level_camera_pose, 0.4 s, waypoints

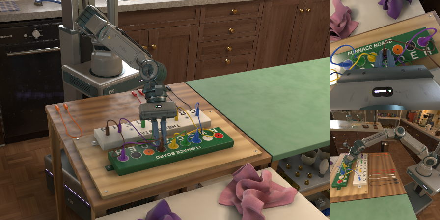R 23 710 1072, 15 77 -63, -97 0 -23, 11. Base. Camera 770, 2 49 87, 100 -5 0
R506678518515577437403500477011 B500500500

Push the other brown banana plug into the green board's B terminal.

R506677518514577438403500477022
